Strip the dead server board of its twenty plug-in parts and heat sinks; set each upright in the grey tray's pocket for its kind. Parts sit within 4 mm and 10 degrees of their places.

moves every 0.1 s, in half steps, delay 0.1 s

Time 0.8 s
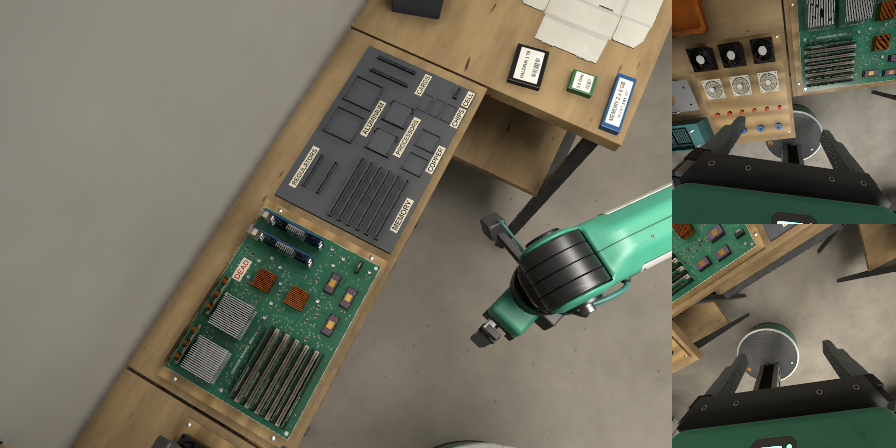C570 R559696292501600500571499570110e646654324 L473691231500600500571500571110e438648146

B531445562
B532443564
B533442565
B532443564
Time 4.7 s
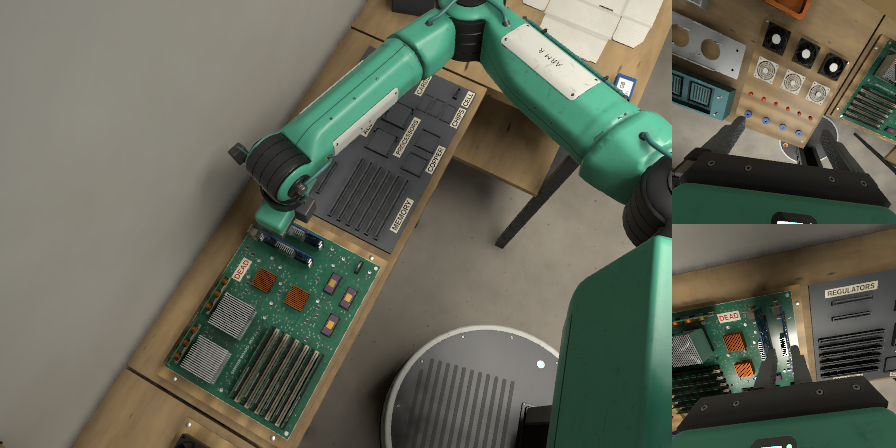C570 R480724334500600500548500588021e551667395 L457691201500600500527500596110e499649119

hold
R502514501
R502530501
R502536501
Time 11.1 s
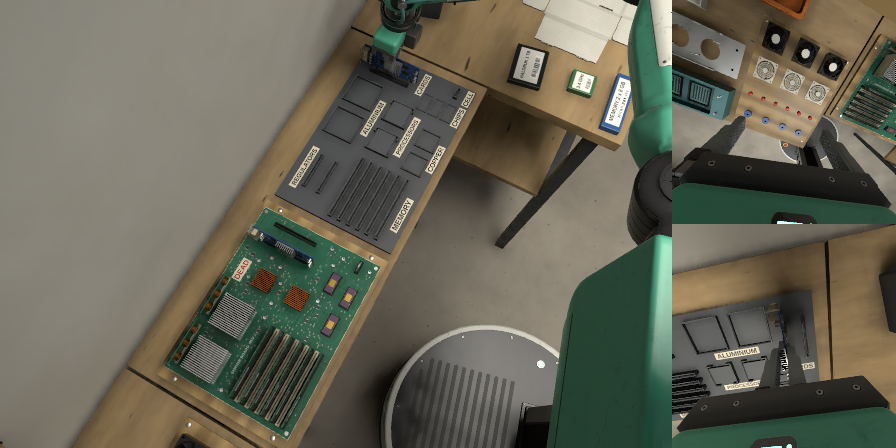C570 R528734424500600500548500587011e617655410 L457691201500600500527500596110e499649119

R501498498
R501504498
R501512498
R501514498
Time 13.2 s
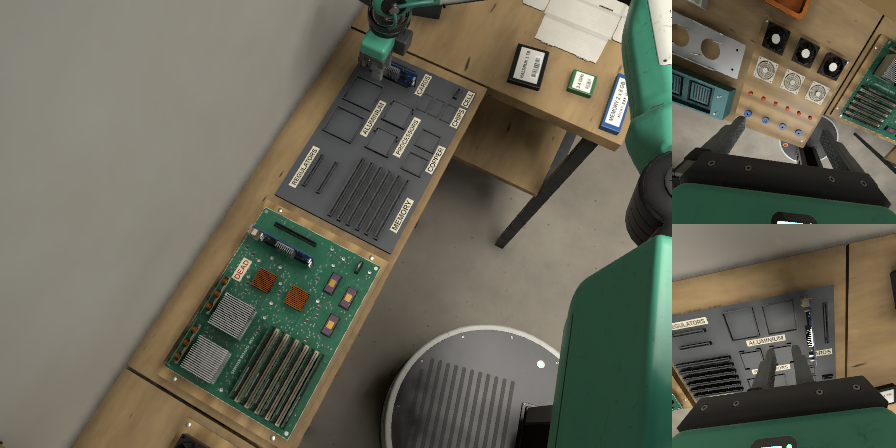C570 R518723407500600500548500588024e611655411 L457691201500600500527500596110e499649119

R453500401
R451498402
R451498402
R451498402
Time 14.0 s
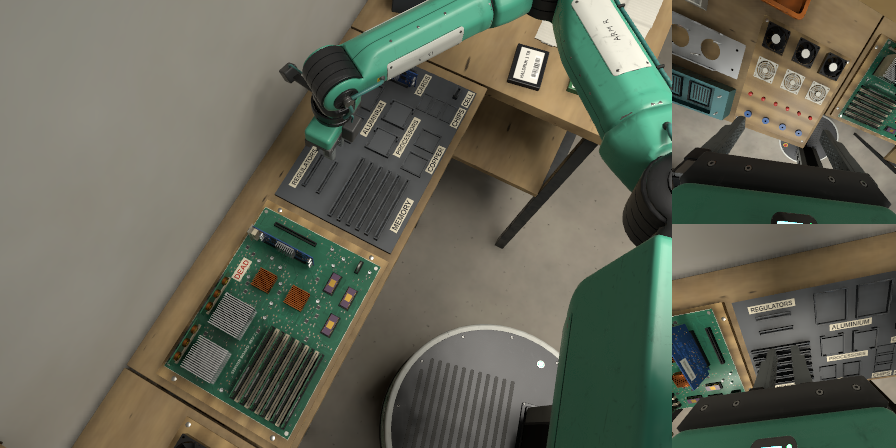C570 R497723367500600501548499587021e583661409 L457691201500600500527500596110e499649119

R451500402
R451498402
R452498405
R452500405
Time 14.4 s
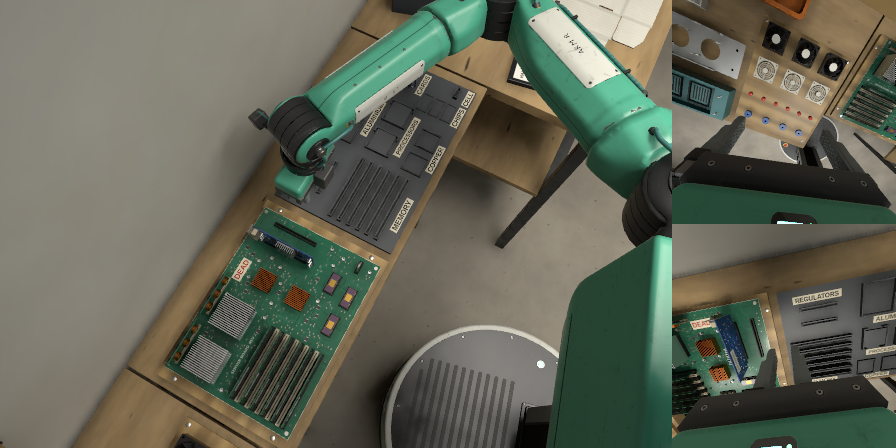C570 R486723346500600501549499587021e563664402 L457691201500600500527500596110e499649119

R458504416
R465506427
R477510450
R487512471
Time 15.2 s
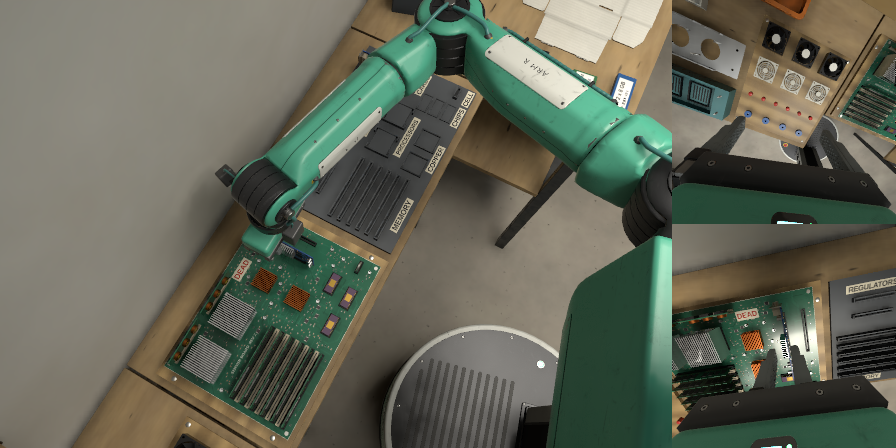C570 R476726326500600501549499587021e543668389 L457691201500600500527500596110e499649119

hold
hold
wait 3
R503498503
hold
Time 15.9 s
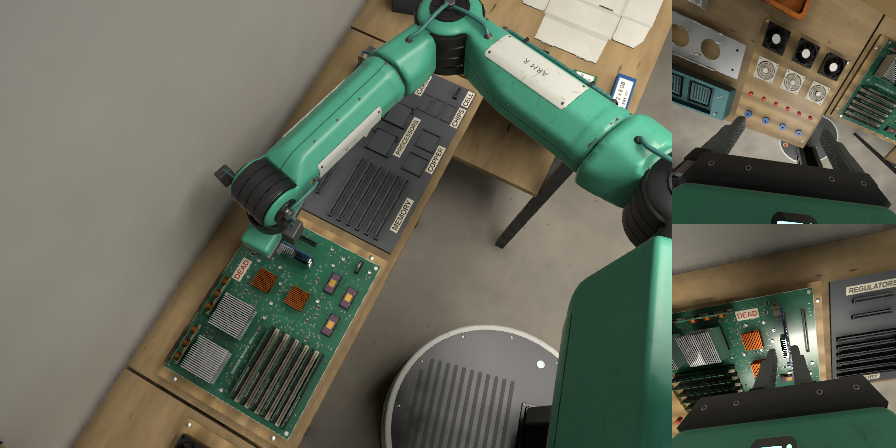C570 R476726326500600501548499588021e543668389 L457691201500600500527500596110e499649119

hold
hold
R503512500
R503526500
R502530501
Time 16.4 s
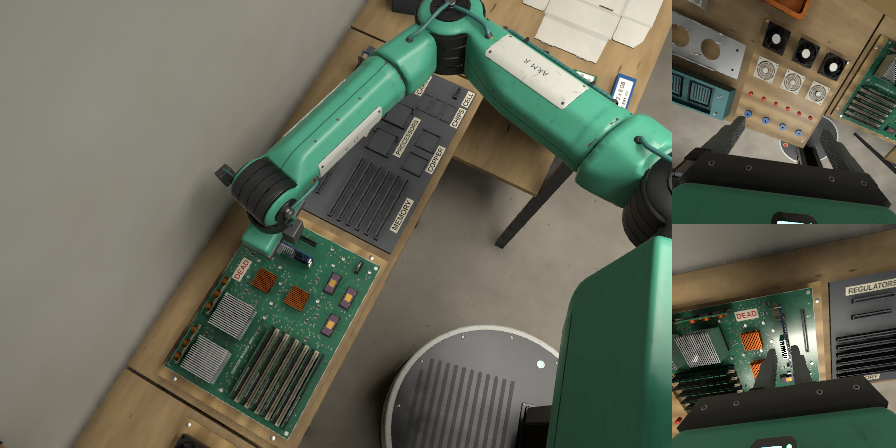C570 R476727326500600501548499588021e543669390 L457691201500600500527500596110e499649119

R502528501
R504520501
R503512500
hold
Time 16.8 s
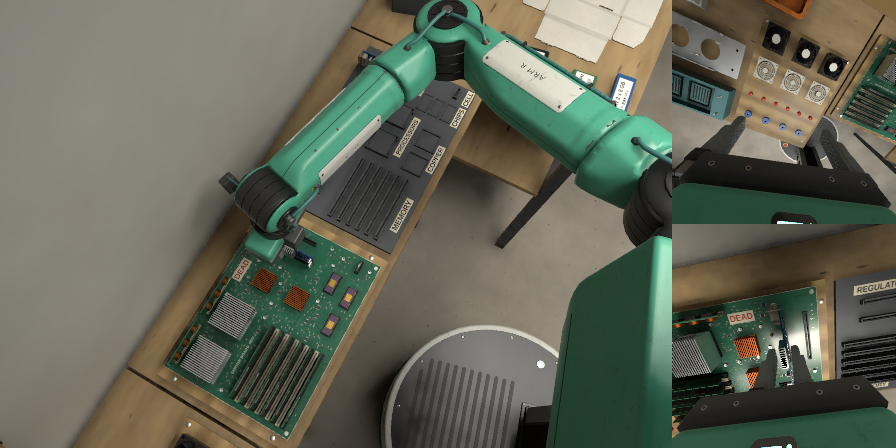C570 R476733326500600501548499588021e544672389 L457691201500600500527500596110e499649119

hold
R502498501500500500479
hold
hold
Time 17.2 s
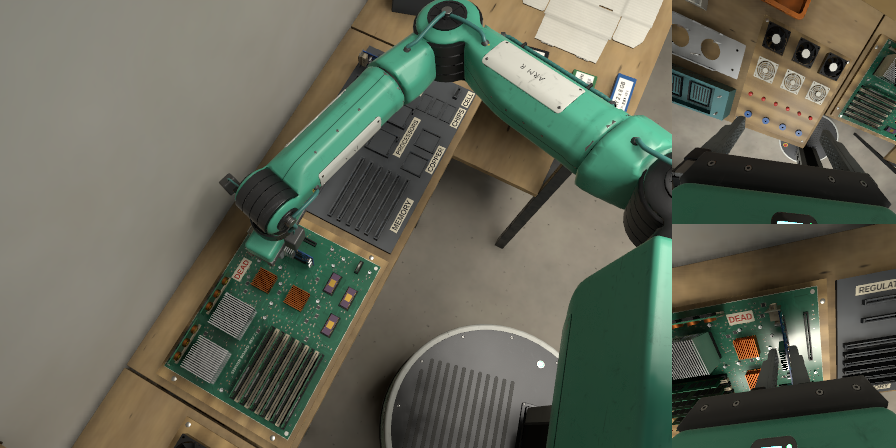C570 R476734326500600501548499588011e544672389 L457691201500600500527500596110e499649119

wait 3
R502492501
R502486501
R502484501
R502478501
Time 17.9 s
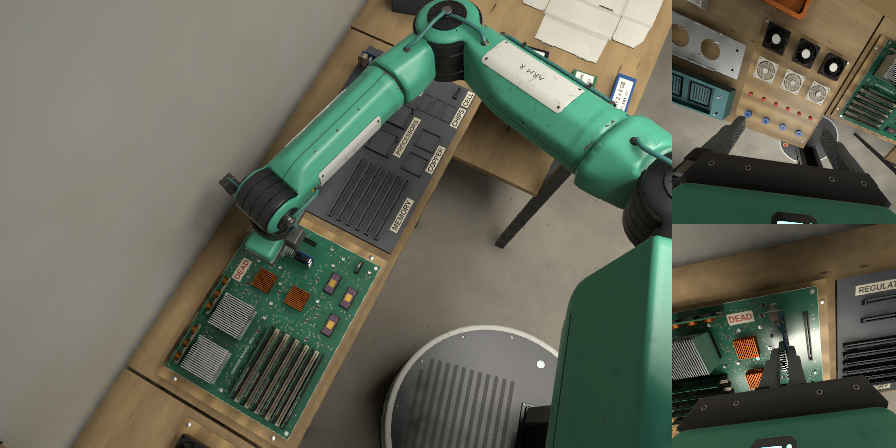C570 R476733326501600501548499588011e544671389 L457691201500600500527500596110e499649119

R503472500
R505460504
R514444524e516470518
R525436545e534466531
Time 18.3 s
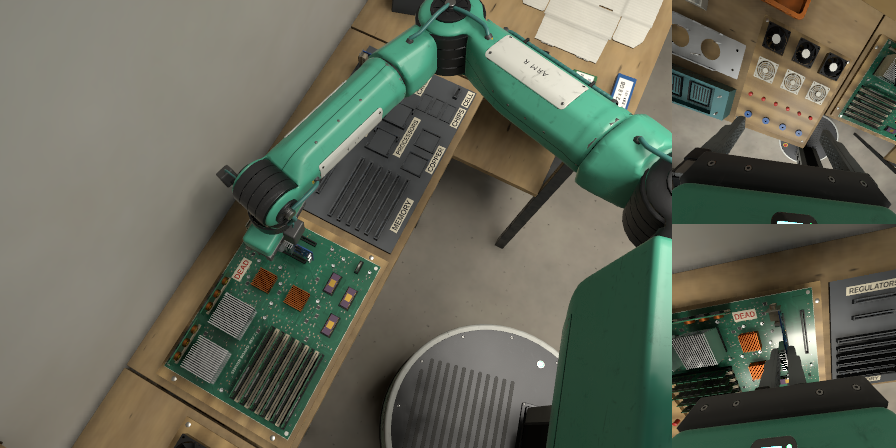C570 R476726327500600501548499588011e544669390 L457691201500600500527500596110e499649119

R539450566e552472541
R547474584e571482546
R548488592e578488544
R549496591e583490541
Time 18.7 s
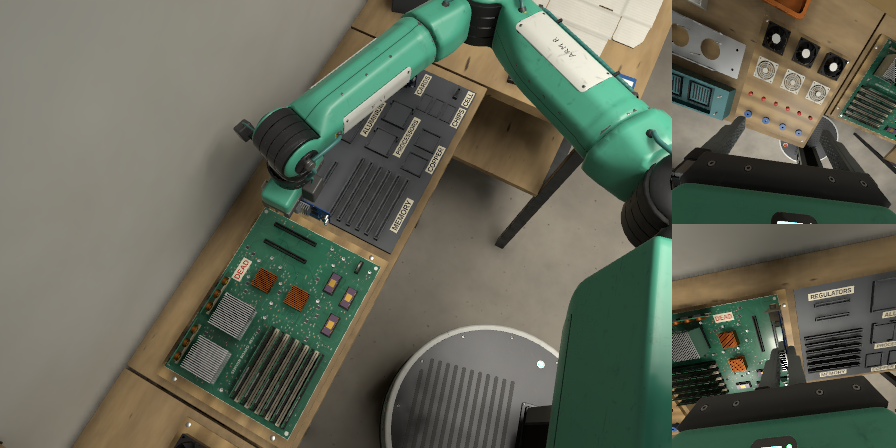C570 R486717346500600500548500588011e560662401 L457691201499600500527500596110e499649119

R549500591e584492536
R549498591500500500500e584490531
R549498591e580486525
R551496592
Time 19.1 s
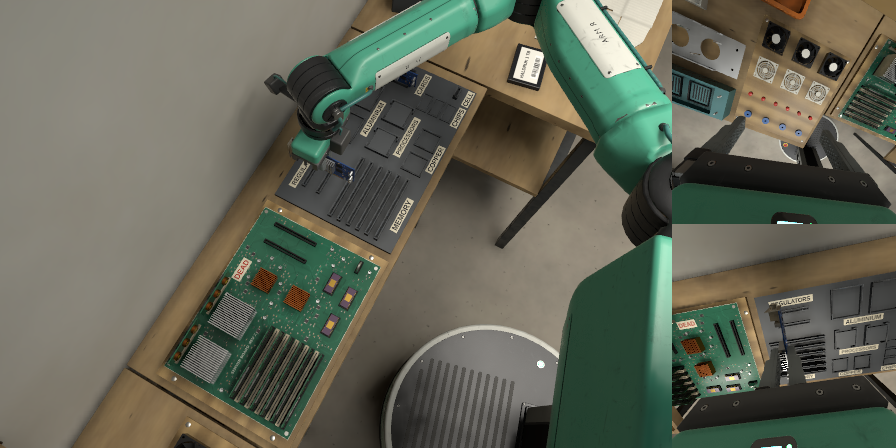C570 R495717363500600500548500588011e575660407 L457691201500600500527500596110e499649119

R551498592
R549498591
R549498591
R549498591
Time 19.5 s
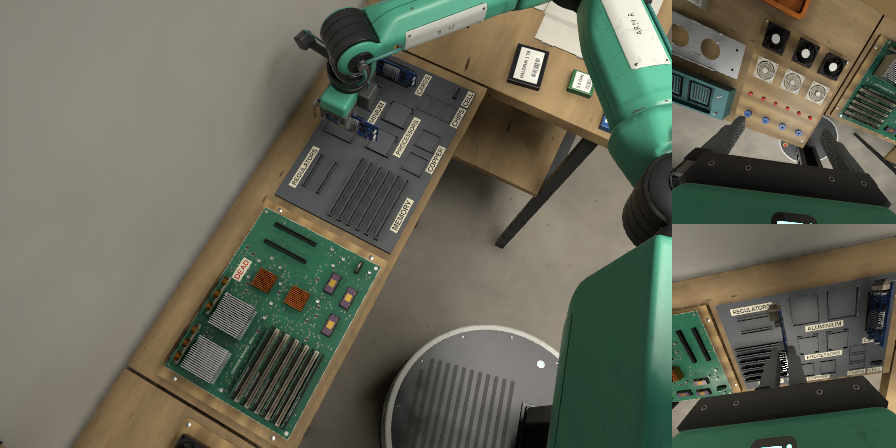C570 R506717384500600500548500588011e593657411 L457691201500600500527500596110e499649119

R549498591
R549498591
R549498591
R549498591
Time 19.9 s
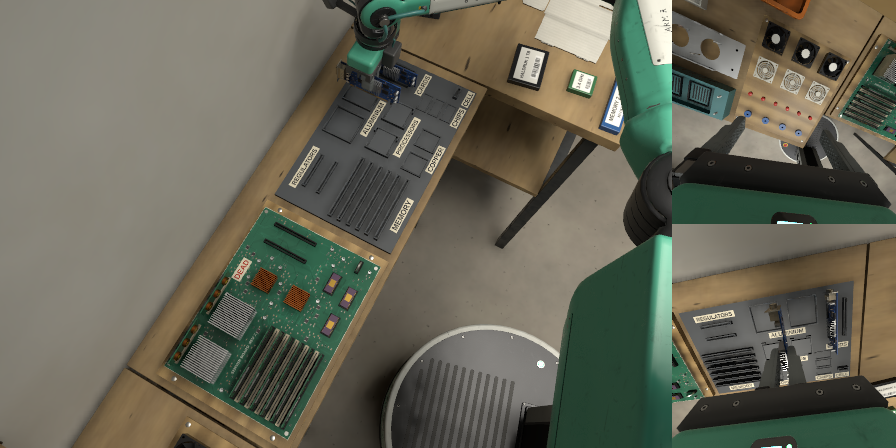C570 R518717406500600500548500588011e611654411 L457691201500600500527500596110e499649119

R549498591
R548498587
R544502581
R537506568
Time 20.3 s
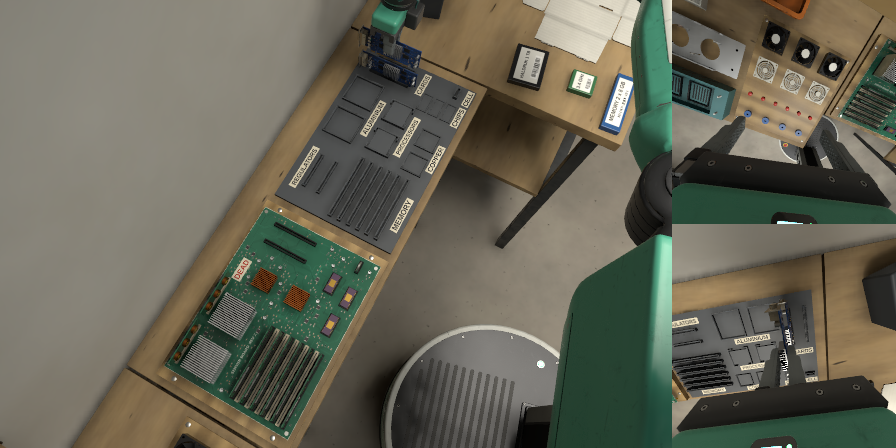C570 R529718426500600500548500588011e620652410 L457691201500600500527500596110e499649119

R525510542
R515510523
R508506509
hold
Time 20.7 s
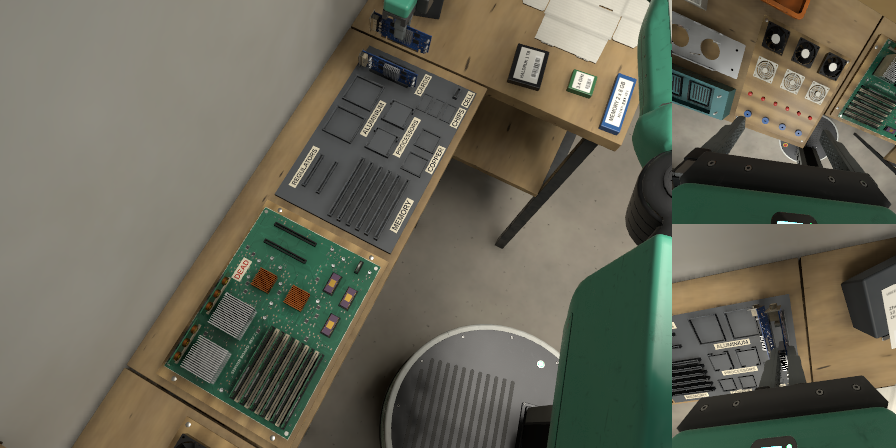C570 R532720432500600500548500588011e621652409 L457691201500600500527500596110e499649119

hold
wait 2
R500496497
R499496494
R499496494
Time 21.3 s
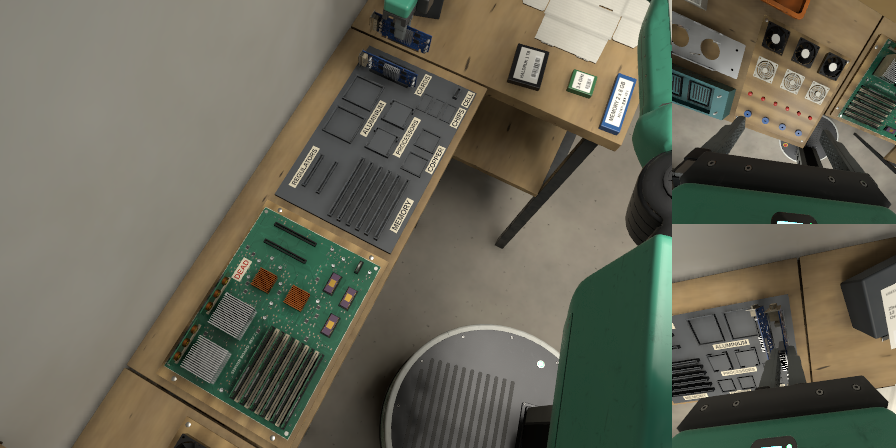C570 R532720432500600500548500588011e622652409 L457691201500600500527500596110e499649119

hold
hold
R501514498
R501534498
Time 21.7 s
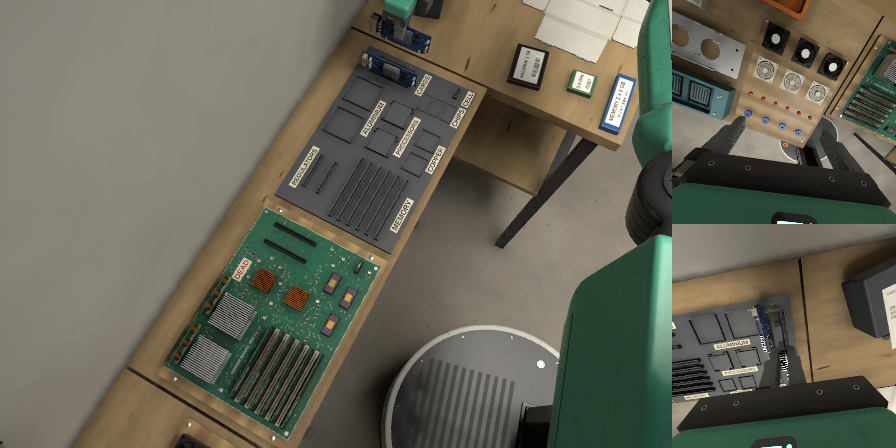C570 R532721432500600500548500588011e621652410 L457691201500600500527500596110e499649119

R501548498
R501550498
R504540498
R504524498
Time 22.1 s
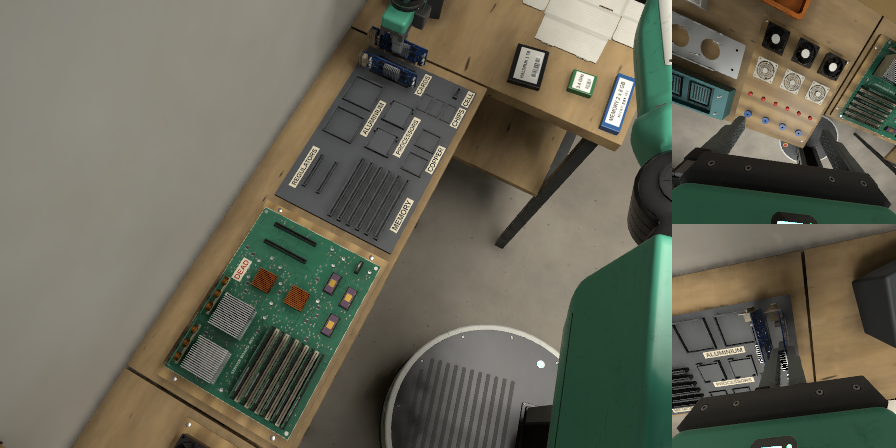C570 R532732432501600500548500588011e619654410 L457691201500600500527500596110e499649119

R501508498
hold
hold
R500504497
R500510497
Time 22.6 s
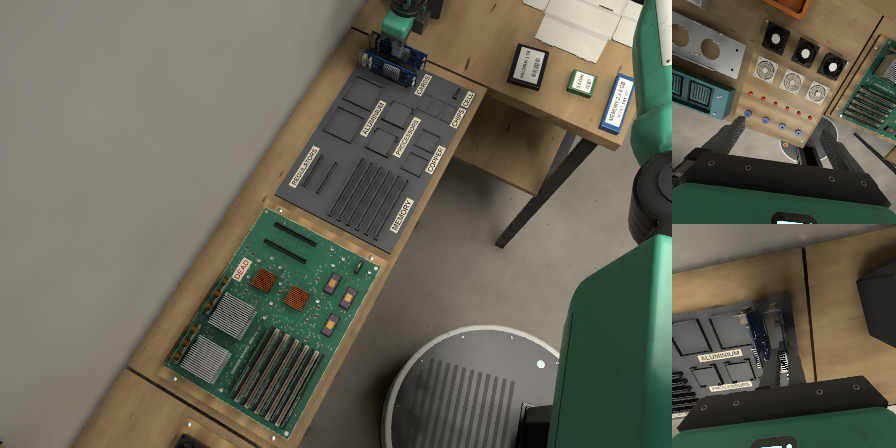C570 R532734432500600500548500588011e619654410 L457691201500600500527500596110e499649119

R503512497
R503510497
R501510498
R501506498
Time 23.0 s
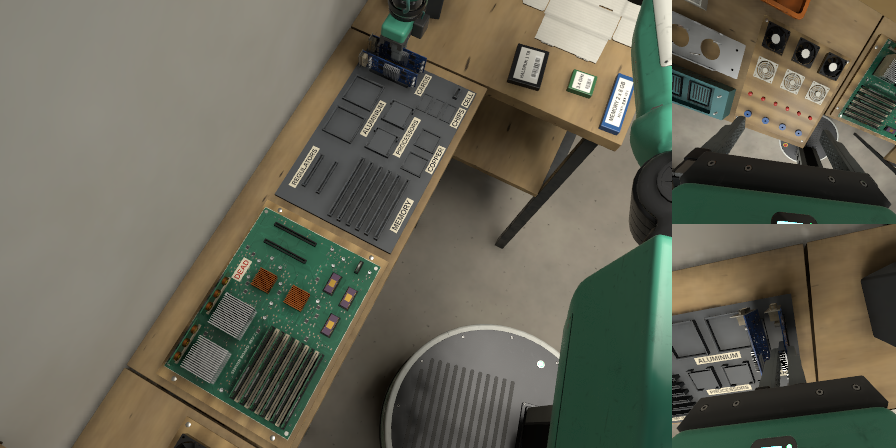C570 R532737432500600500548500588011e618655410 L457691201500600500527500596110e499649119

R501502498
hold
hold
R501500498500500500513
hold
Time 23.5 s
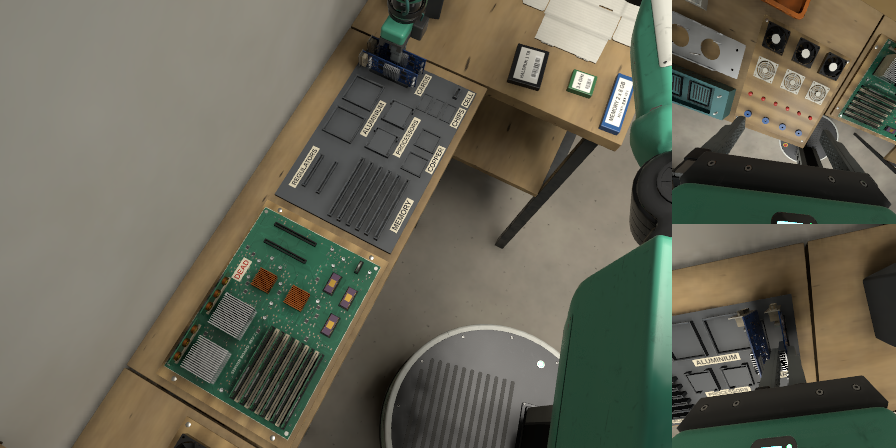C570 R532737432500600500548500588011e618655410 L457691201500600500527500596110e499649119

hold
hold
hold
hold
R501480498
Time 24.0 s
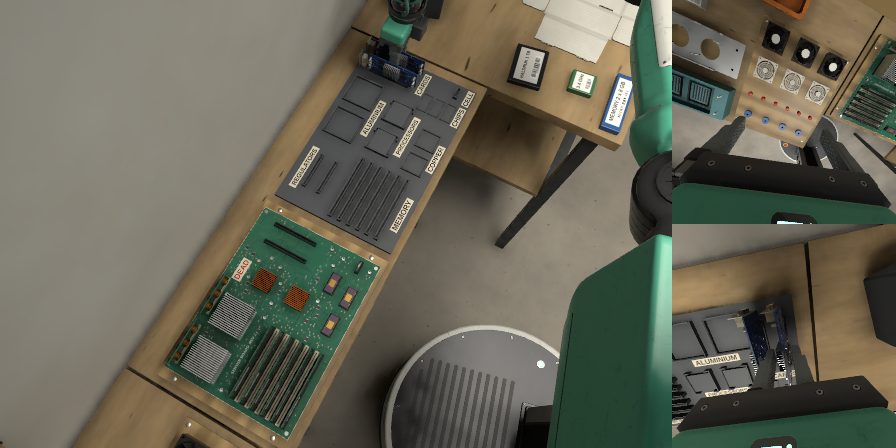C570 R532738432500600500548500588024e618655410 L457691201500600500527500596110e499649119

R501462498
R501456493
R497460482
R490472453
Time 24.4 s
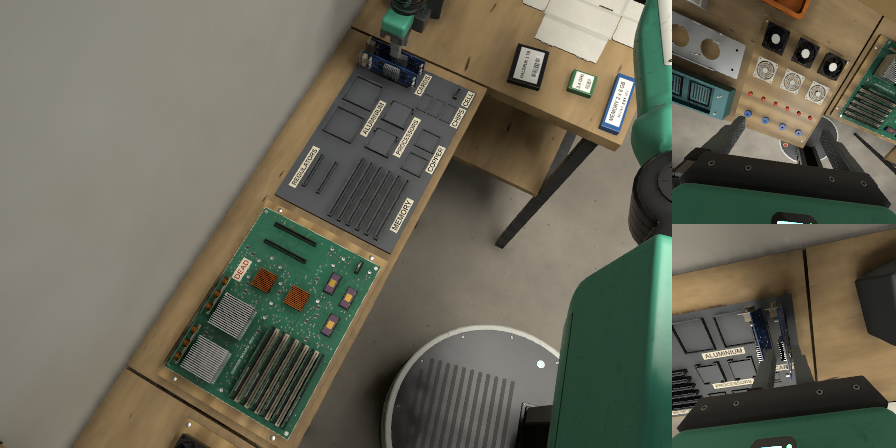C570 R532730431500600500548500588024e620654410 L457691201500600500527500596110e499649119

R480482424
R476490404
R472496396500500500515e474502507
R473498394
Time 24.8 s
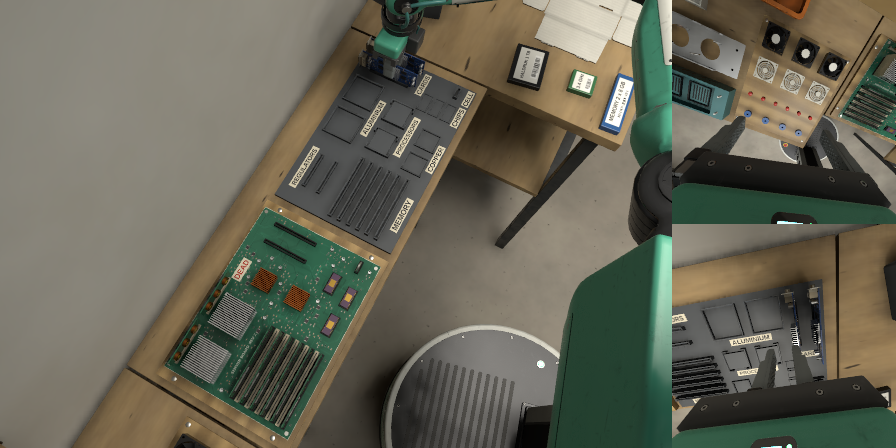C570 R527728414500600500548499588024e619654410 L457691201500600500527500596110e499649119

R472496396
R475500393
R473498394
R473498394
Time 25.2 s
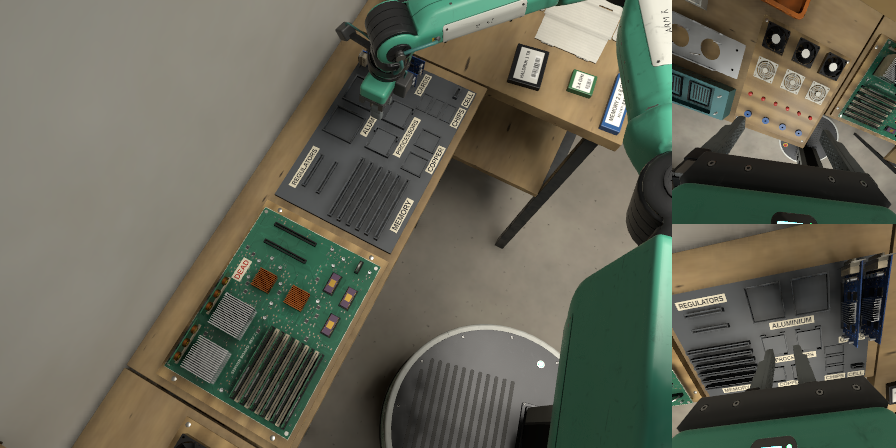C570 R520727388500600501548499588039e608657411 L457691201500600500527500596110e499649119

R475498396e433514499
R475498396
R472498393
R473498394
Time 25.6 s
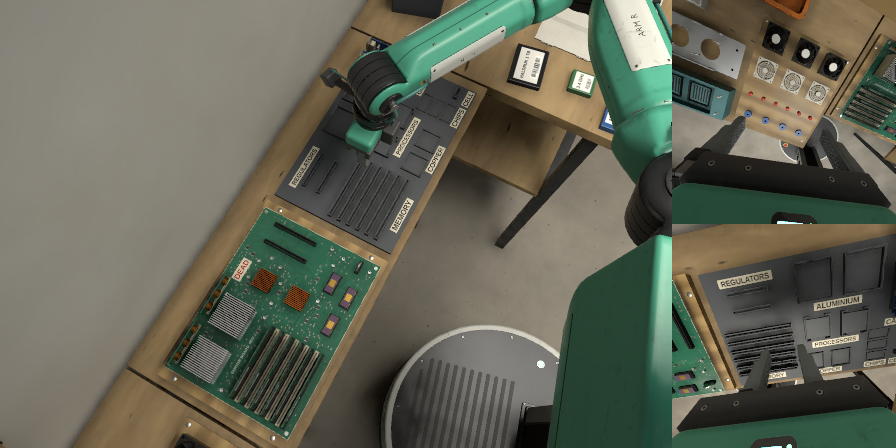C570 R514727368500600501548499588039e598659411 L457691201500600500527500596110e499649119

R473498394
R475498396
R473498394e405518473
R473498394e403518466
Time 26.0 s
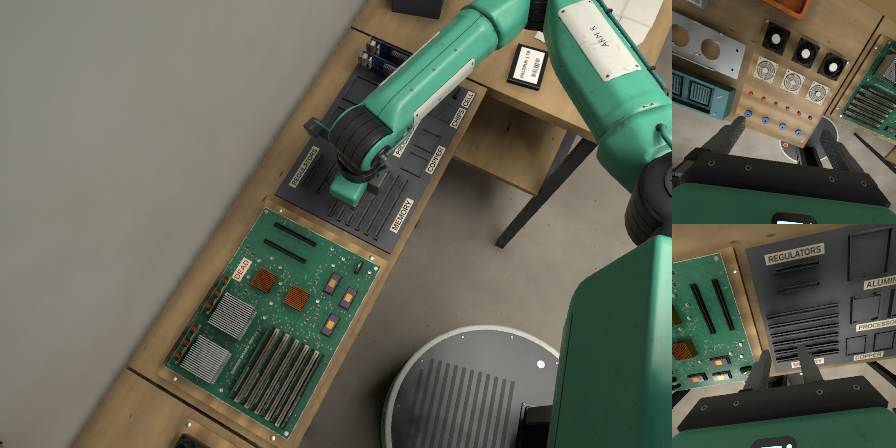C570 R508727345500600501548499588039e579665407 L457691201500600500527500596110e499649119

R475500396e404520459
R475508396e403524451
R475516401e410528446
R480534421e433530455
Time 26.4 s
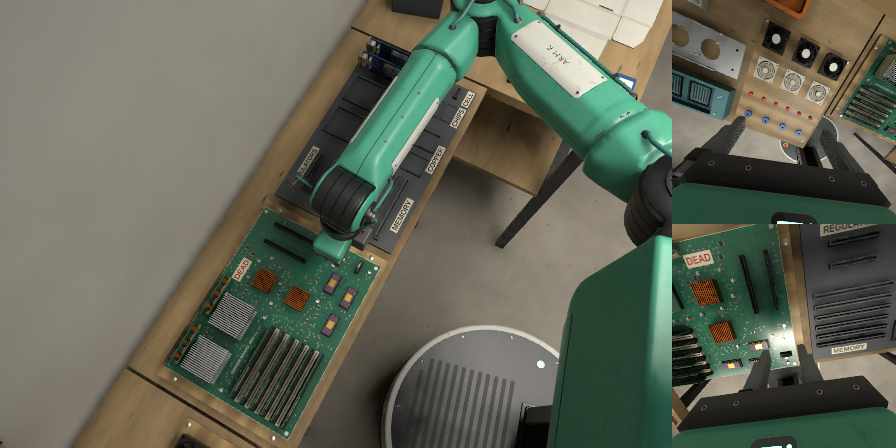C570 R501729322500600501548499588039e557669398 L457691201500600500527500596110e499649119

R488548443
R495544472
R501530490
R501514498
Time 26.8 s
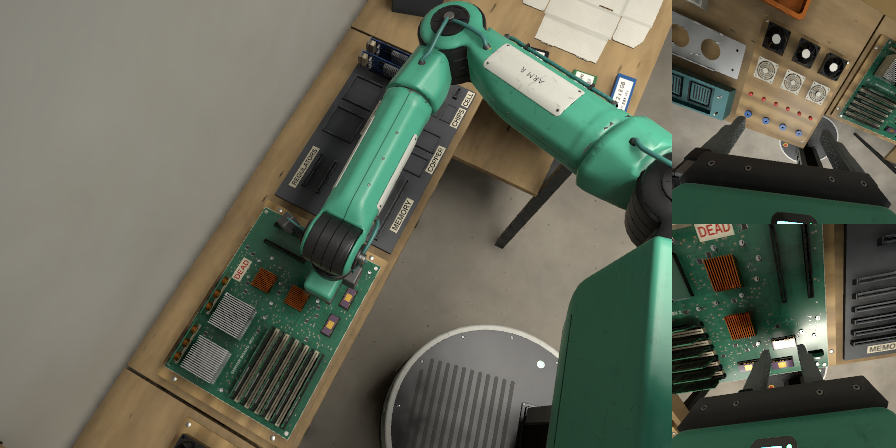C570 R499738311500600501548499588039e546675390 L457691201500600500527500596110e499649119

hold
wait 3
R503500503
R503500505
hold
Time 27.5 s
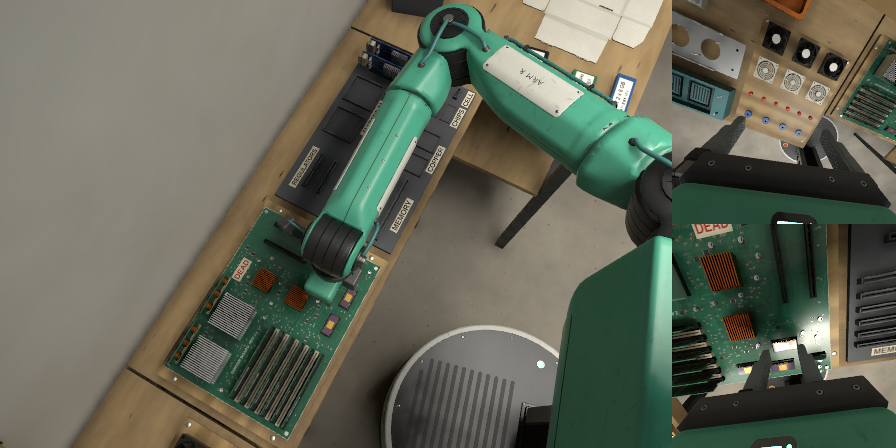C570 R499739311500600501548499588039e547676390 L457691201500600500527500596110e499649119

hold
hold
R503508500
R503516500
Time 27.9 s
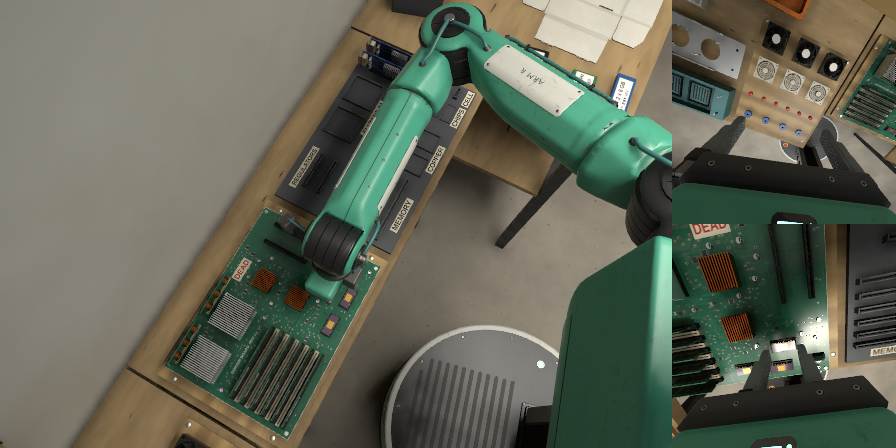C570 R499739311500600501548499588039e547676390 L457691201500600500527500596110e499649119

R503518500
R502514501
hold
hold
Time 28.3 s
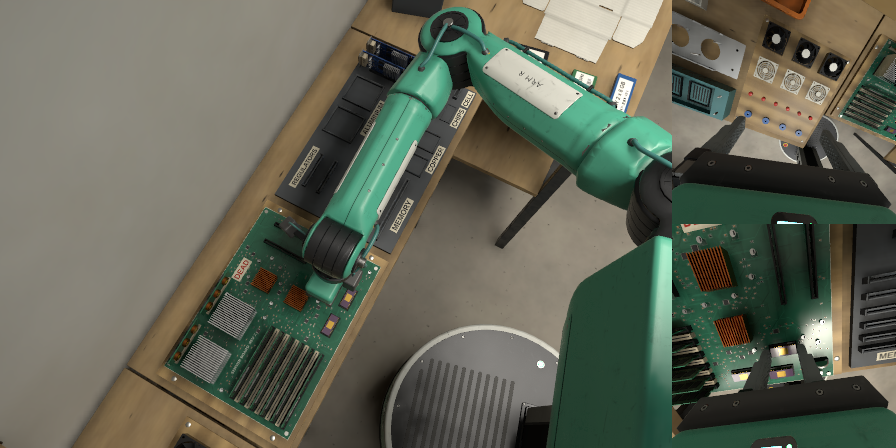C570 R499743312500600501548499588039e547678390 L457691201500600500527500596110e499649119

R503498500500500500461
hold
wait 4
R503494500
R503490500
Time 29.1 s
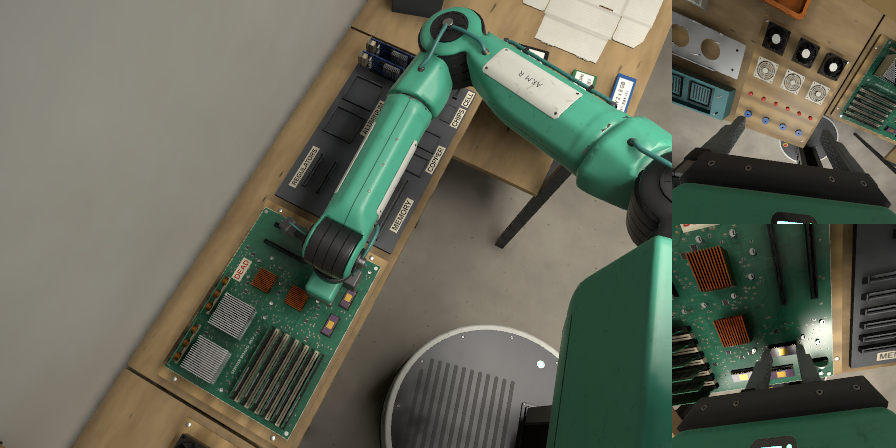C570 R499743311500600501548499588035e547678390 L457691201500600500527500596110e499649119

R503486500
R502488501
R502476501
R505460504
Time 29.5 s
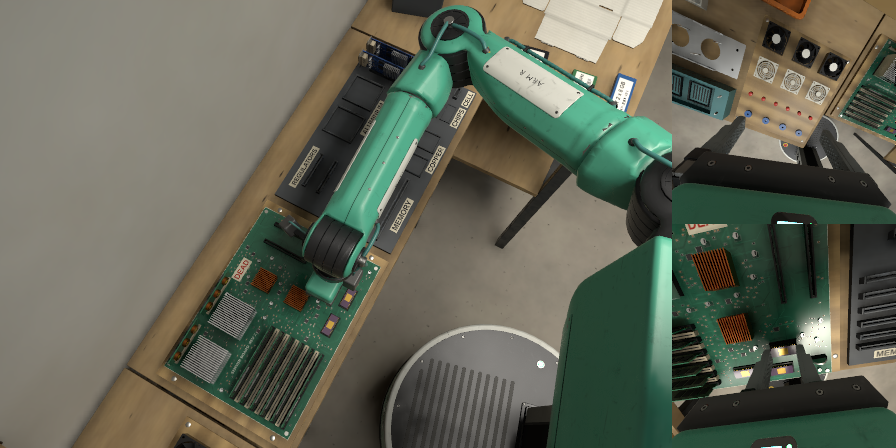C570 R499740311500600501548499588035e547676390 L457691201500600500527500596110e499649119

R512446520
R521438541
R533454564
R542472584
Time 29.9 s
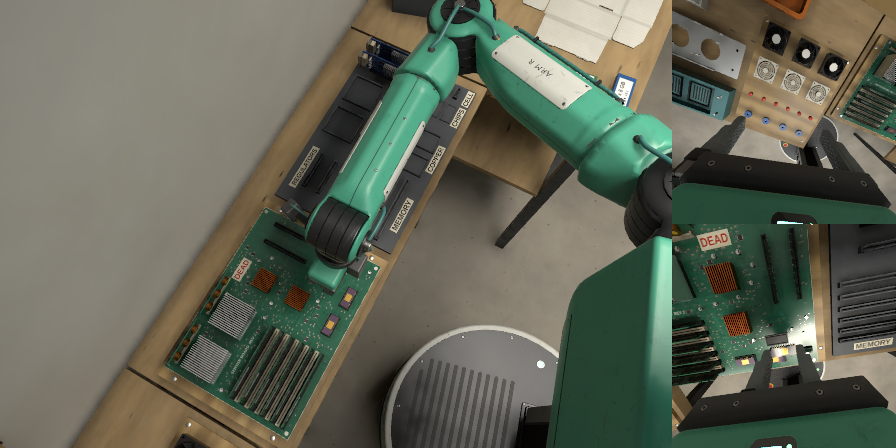C570 R501730316500600501548499588035e551671394 L457691201500600500527500596110e499649119

R547488594
R547496594
R547500591
R547500594
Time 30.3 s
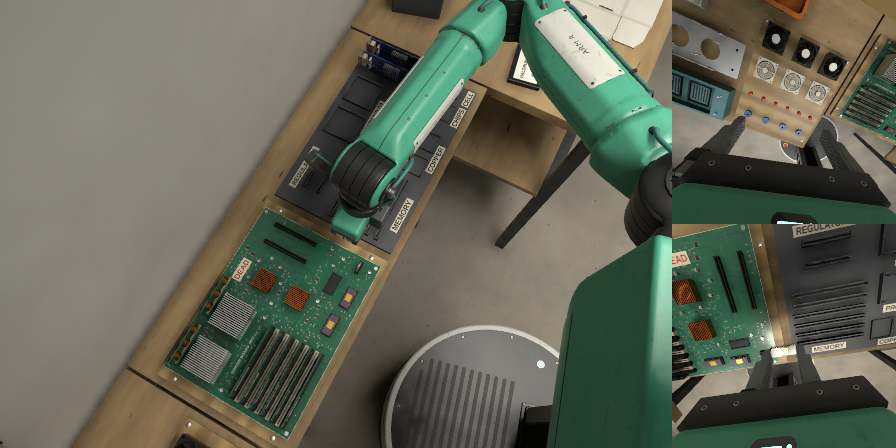C570 R510727335500600500548500588035e571666405 L457691201500600500527500596110e499649119

R547498591
R547498594
R547500594
R547500591500502500500
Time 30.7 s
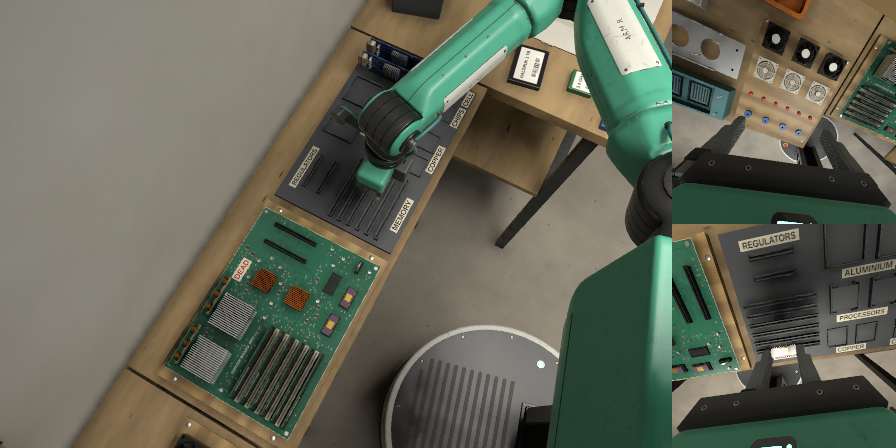C570 R522727358500600500548500588035e600659411 L457691201500600500527500596110e499649119

R545498590
R545498590
R545498590
R547498591
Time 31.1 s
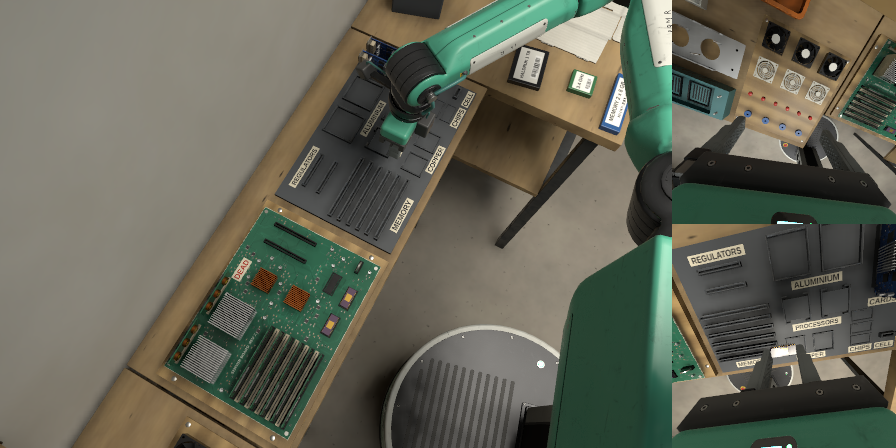C570 R532727378500600500548500588035e620654410 L457691201500600500527500596110e499649119

R547500594
R545504590
R543520586
R540536577
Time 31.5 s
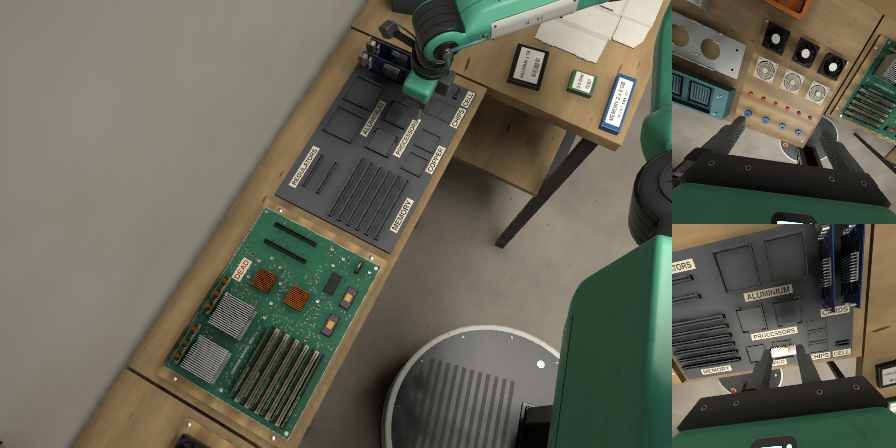C570 R542728399500600500548500588035e632649407 L457691201500600500527500596110e499649119

R529552556
R517558533
R508548512
R503530503
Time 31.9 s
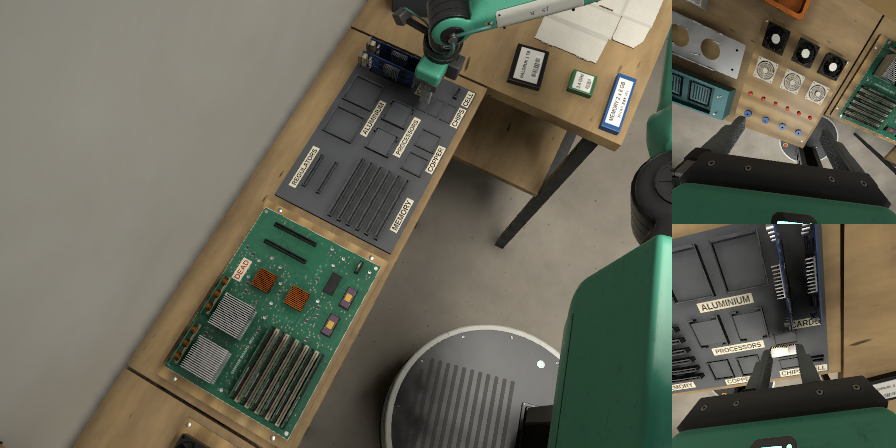C570 R547738409501600500548500588035e633648407 L457691201500600500527500596110e499649119

R503512500
hold
hold
hold
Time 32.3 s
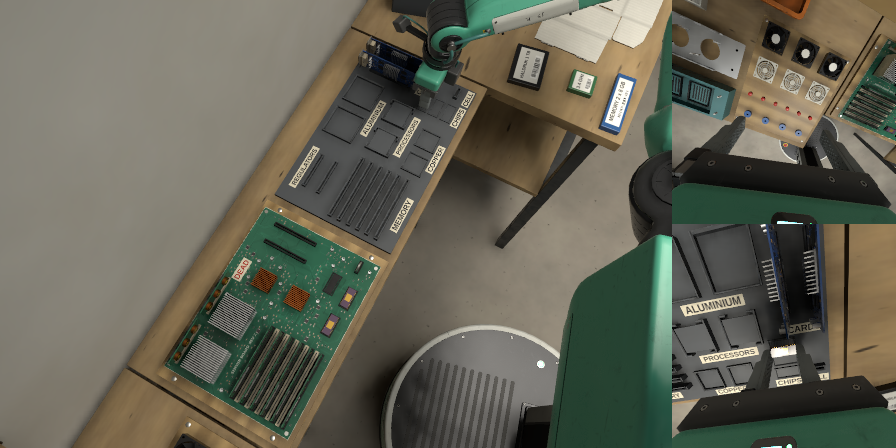C570 R547743410500600500548500588035e632649407 L457691201500600500527500596110e499649119

hold
hold
R500498497
R498498496
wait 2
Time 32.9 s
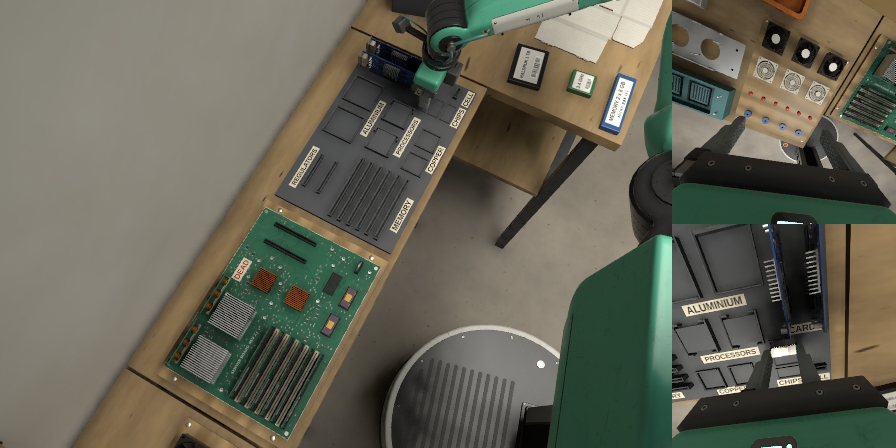C570 R547743410500600500548500587035e632649407 L457691201500600500527500596110e499649119

hold
R503506497
R503516497
R501516498
R500510500
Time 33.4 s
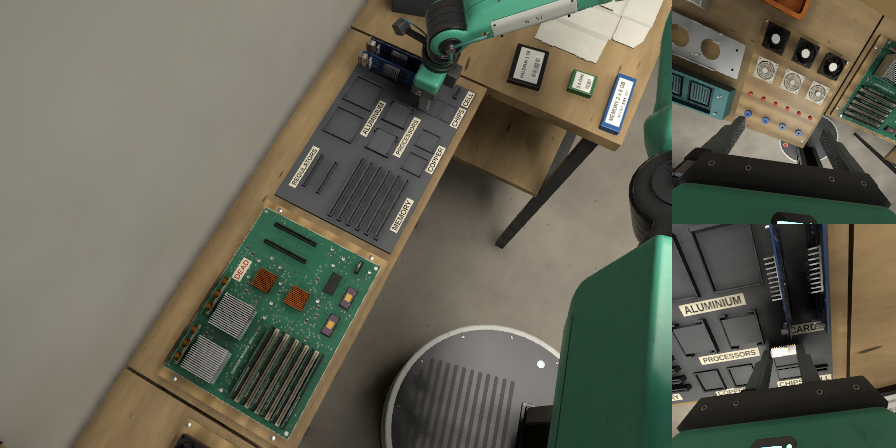C570 R547745409501600500548500587035e631650407 L457691201500600500527500596110e499649119

R502506501
R503504500
R501502498
hold
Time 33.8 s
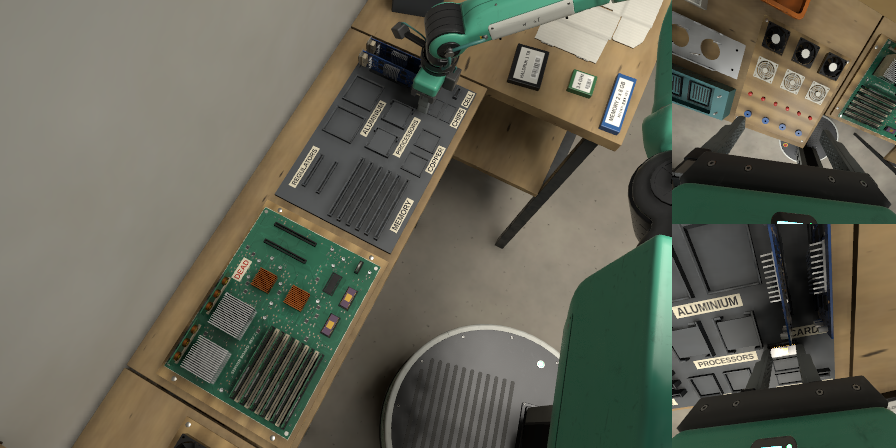C570 R547746410500600500548500587035e630650407 L457691201500600500527500596110e499649119

hold
R501502498500500500510
R501502498500500500508
R501500498
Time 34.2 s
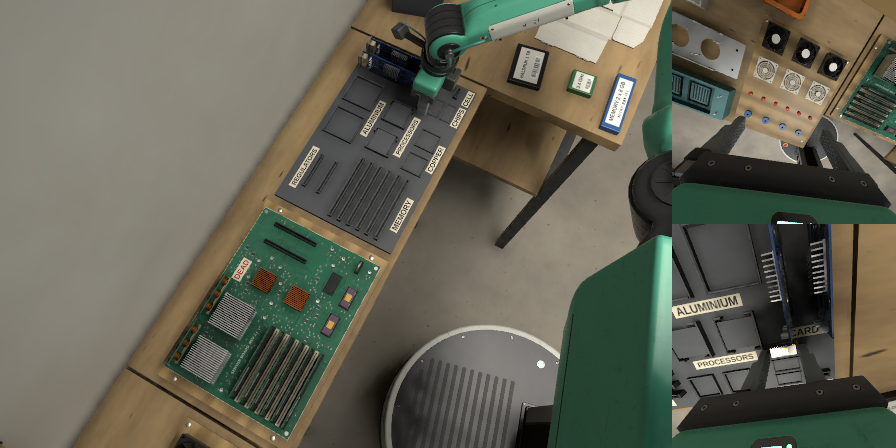C570 R547747410501600500548499588044e630650407 L457691201500600500527500596110e499649119

hold
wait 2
R501480498
R500458497
R497436487
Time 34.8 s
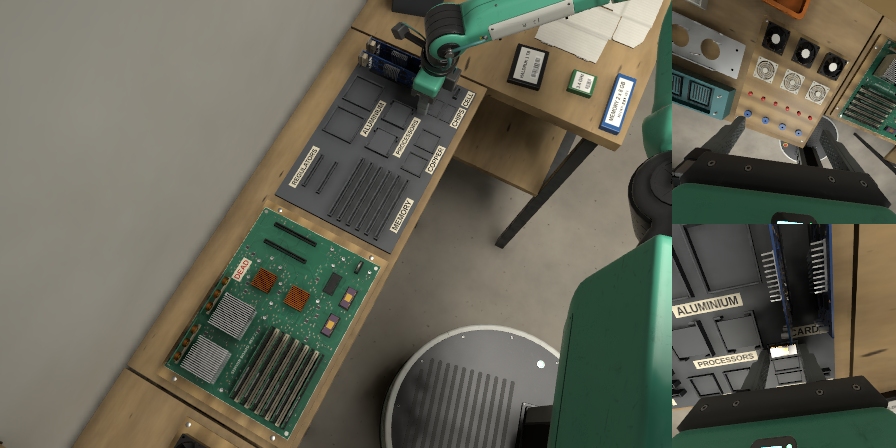C570 R547745410501600500548500588043e631650407 L457691201500600500527500596110e499649119

R496442483e514500496 Le497500500
R498470490
hold
R501500498
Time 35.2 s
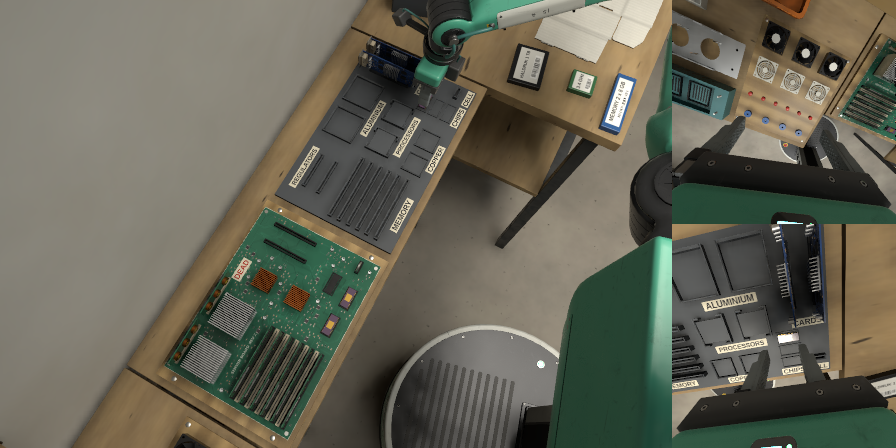C570 R546735407500600500548499588043e634649406 L457691201500600500527500596110e499649119

R501498498
R497496485
R490496468
R479498441
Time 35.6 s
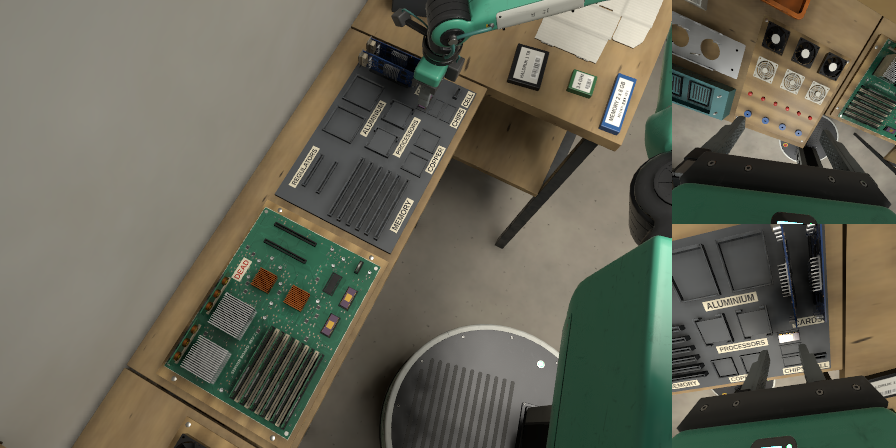C570 R546735405501600500548499587043e633649407 L457691201500600500527500596110e499649119

R470498418
R464496405
R461496400500500500496
R462498398
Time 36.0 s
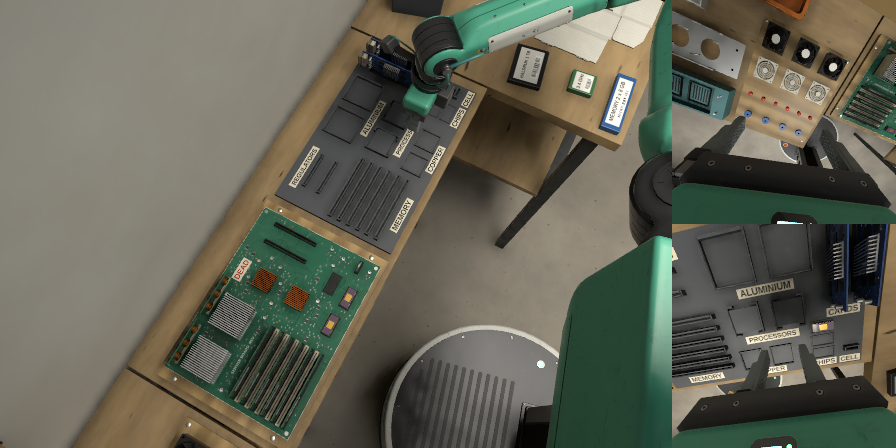C570 R539735390501600501548499587043e626652409 L457691201500600500527500596110e499649119

R464500397
R462498398
R462498398e411532504
R464498397
